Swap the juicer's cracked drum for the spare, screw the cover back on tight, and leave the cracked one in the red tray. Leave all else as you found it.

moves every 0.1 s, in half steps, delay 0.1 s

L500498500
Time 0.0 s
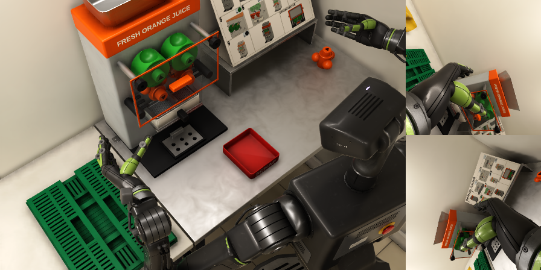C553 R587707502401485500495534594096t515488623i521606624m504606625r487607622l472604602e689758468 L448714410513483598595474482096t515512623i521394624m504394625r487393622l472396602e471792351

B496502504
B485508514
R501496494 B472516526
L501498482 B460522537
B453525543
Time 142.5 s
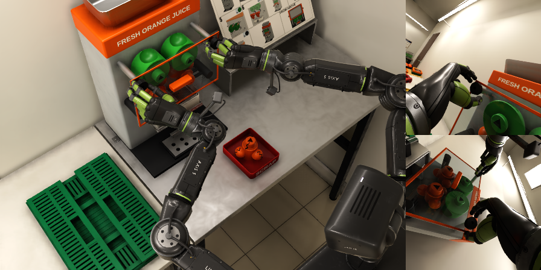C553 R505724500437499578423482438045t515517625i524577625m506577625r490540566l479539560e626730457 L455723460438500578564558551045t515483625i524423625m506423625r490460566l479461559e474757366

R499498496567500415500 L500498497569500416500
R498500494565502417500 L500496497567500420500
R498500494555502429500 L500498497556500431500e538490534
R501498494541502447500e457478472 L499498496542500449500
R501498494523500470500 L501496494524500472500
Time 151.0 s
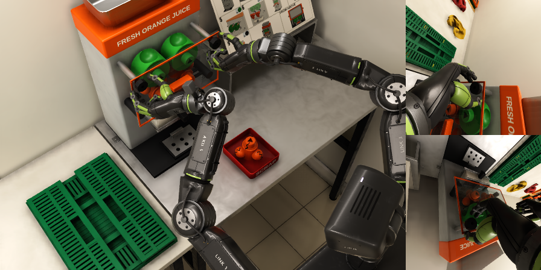C553 R505724500437500578456582464045t515517624i524577625m506576625r490540566l479539560e612714443 L455723460438500578567450554045t515483625i524423626m506423625r490460566l479461560e488757381

Rt500506500i500494500m500495500 Lt500494500i500506500m500506500
Rt500512500i500488500m500489500 Lt500488500i500512500m500512500
Ri500488500m500489500 Lt500488500i500512500m500512500
Rt500501500i500499500m500501500 Lt500496499i500502499m500502499
Rt500506498i499501499m500502499r500501499l500501498 Lt501492498i499503499m500503498r500500498l500500498
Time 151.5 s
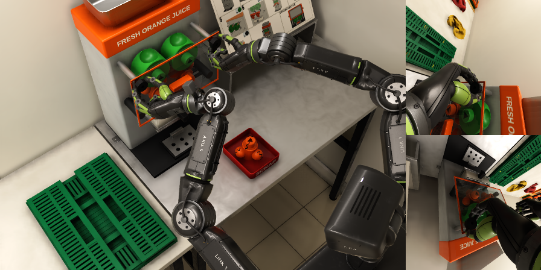C553 R505724500437500578455582464029t515524625i524567626m507567625r490540566l479539560e613714443 L455723460437500578567450554028t515475625i524432626m507431626r490460566l479461560e488757381

Rt501513496i499498498m500498498r500500497l500500497 Lt501485496i499506498m499506497r500500497
R499498496498500501500t501517495i499495498m499494498r500500497l501500497 L500498497498500501500t502483495i499509498m499508497l501500497
R501500494488500514500t501515496r500500497l501500497 L502498496488500514500t501483495i499510497m499510497r500500497
R501500494474500532500t501517496i500493499m500494499r500500497 L499498496474500532500m500510497r500500497l501499497e485502486
R500500493458498551500r500500497l500500498 L499498496458500551500
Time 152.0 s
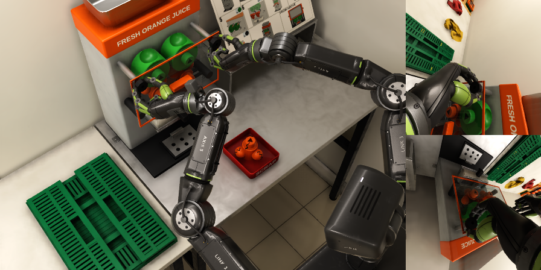C553 R505724500437500578449576459027t515526624i523567624m506568624r490540562l479539556e614714444 L455723460438501578571459557026t516473624i524432625m506432625r490460563l479461557e488757380

R500500493446498565500i499493499m500493499r500500497l500500498 L502498496446500565500t500483495i499509498r500500497l500500498
R499498496442498573500m499493498l500500498 L500498497442500573500m500508497l500500498e461498461
R499498496441500574500r500501497l500501498 L499498496442500573500r500499497l500500498
R501496494439500575500t503517495l500501498 L499496496441500571500
R499496496441498574500 L499496496441500571500t500483495r500499498l500499498e461486447
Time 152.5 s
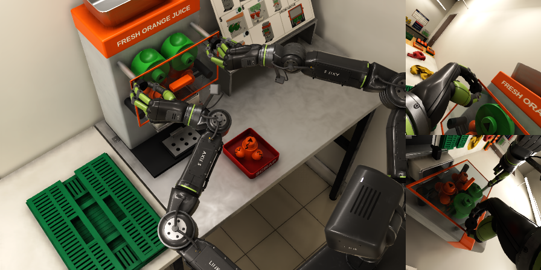C553 R505724500437500578422505437026t514526624i523567625m506568625r490540558l479540553e624725453 L455723460437500578572538558026t516473624i524433625m506432625r490459559l479460553e479757372

R499496496442498573500 L499498496441500571500
R502496496442500573500i499493498r499501499l500501499 L499498496441500571500e466474438
R502496496442500573500 L499496496443500570500r500499499l500499499
R502494496442500573500e465566524 L499496496441502571500e477462432
R502494496442500573500r500502499 L499496496441502571500
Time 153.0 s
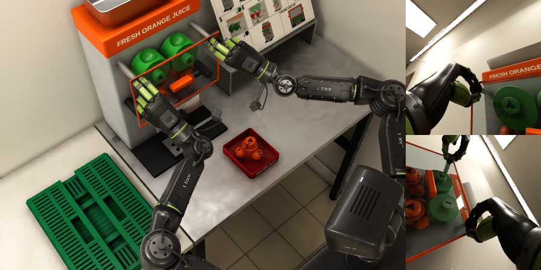C553 R504724500437500578443432454026t515526624i523567625m506568625r490541556l478541551e625743462 L455723461437500578529593523026t515474624i524433625m506432625r490459557l478459551e469751356

R502494496442502573500e443554510 L499496496441500571500m500508498r499499499e489458436
R503496498442502573500 L499496496441500571500
R503496498442502573500e429544498 L499496496443502570500e503452448
R503496498441502574500 L500494497441502571500
R505496496442502573500e421534484 L500494497441500571500e517446462
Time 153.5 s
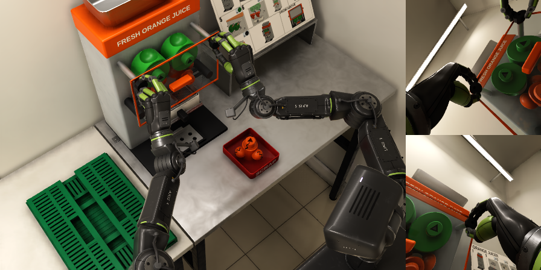C553 R504723500437500578512401510026t516526624i523567625m506568625r490543556l478541551e610757465 L455723460437500578456583465026t515473624i524433625m506432625r490457556l478458551e466739339

R503496498442500573500 L500494497441500571500
R505496496442500573500e422524473 L503494498441500571500
R505496496441502571500 L503494498440500570500
R505496496441502571500e424508462 L504494499440500570500
R505498496441502571500 L504494499441500571500
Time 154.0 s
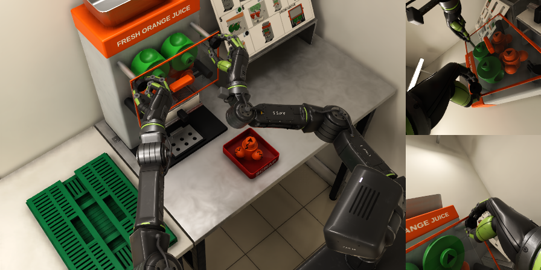C553 R504723500437500578568450554026t516526624i523567625m506568625r490543556l478541551e589765459 L455723460437500578422508438026t515473624i524433625m506432625r490457556l478458551e471727332

R505498496441500571500e441494461 L504494499439500573500
R505498496441500571500 L504494499439500573500
R505496496443500570500t500516496i499491498 L504496499441500569500
R505498496453500557500 L504496499452498556500
R504498495465500541500 L504496499465498541500
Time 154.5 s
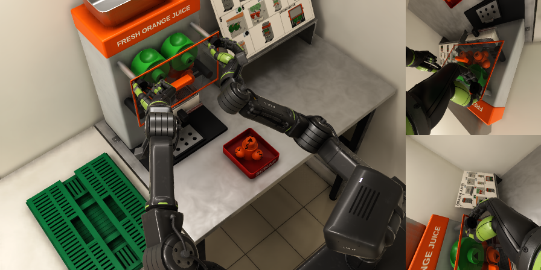C553 R504723500438500578575527560026t516526624i523567625m506568625r490543556l478541551e573763449 L455723460438500579440435453026t515473624i524433625m506432625r490457556l478458551e479719339

R502498496483500520500 L504496499484500522500
R502498496495500506500 L503496498495500506500
hold
hold
hold
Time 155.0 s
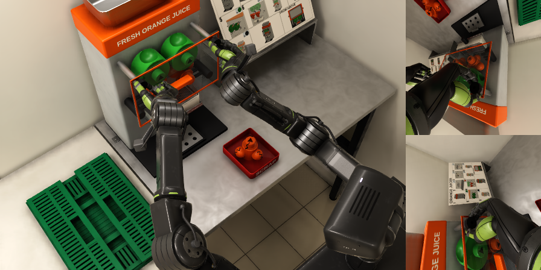C553 R504723500438501578568551553026t516526624i524567625m506567625r490543556l478541551e570762446 L455723460438501578455418465026t515473624i524433625m506432625r490457556l478458551e483716343

hold
L504496499
Rt499517495m501494497 L506496501
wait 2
Rt499508498i499496499m500497499 Lt500491498i499505499m500505498
R502498496503500498500t500499500i500499500m499500500 L504496499503500500500t499500500i500501500m500501500
R502496496505500496500t500498500i500502500m499502500 L504496499503500498500t500502500i500498500m500498500
R502496496508498491500t500496500i500504500m499504500e508500507 L504496499505500494500t500504500i500496500m500496500
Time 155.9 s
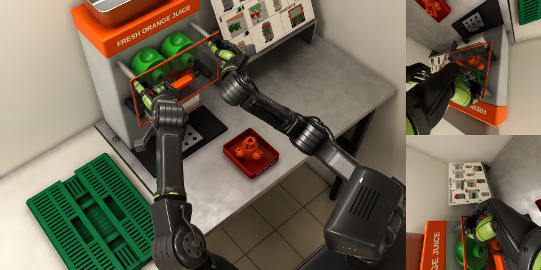C553 R504723500438501579568550553029t517524624i524568625m506568624r490543556l478541551e570762446 L455723460438500578455419464028t515474624i524432626m507431625r490457556l478458551e483716343

R503496498519498478500t499493500i500509500m500509501r500499502l500499501 L504498499517500480500t500508500i500491500m500492500r500501502l500501501
R504494499531500462500t499493500i499509500m500507501r500497503l501497503 L504500499531500462500t500508500i499491500m500492500r501503503l501503503
R503494500550500440500i500506500r500499505l501498505 L500500497549500441500i499494500m500496500r500502506l500501504
R503496500563500423500t499498500i500501500r500499503e550516540 L500500497562500426500t500502500i500499500r500501504l500501503
R503498500568500417500r500501505 L502500499568500417500i500501500r500500503l500499504
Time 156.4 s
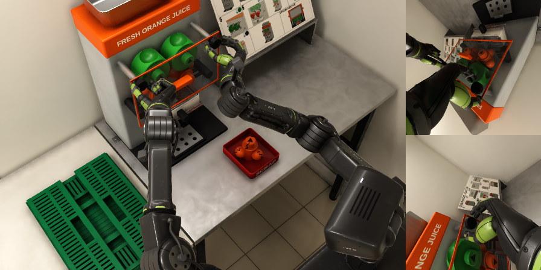C553 R504723499438500578578505562045t516517624i524578626m506576625r490541560l479539555e574764450 L455722460437500578431454444046t515483624i523422626m507423625r490460560l478460554e477720338

R504498499569500416500r500499505l500501503e575498547 L506498501569500416500r500500502l501501504
R506498501569500416500r500499505 L507498500571502417500r500500502l501501504
R507496502568500417500l500500502e587482540 L506496498571502417500r500500502e482528506
R504498499568498417500l500500501 L502500499569500416500r500500502
R502498499569498416500l500500501e591464525 L500500500569498416500r500500502e476556538
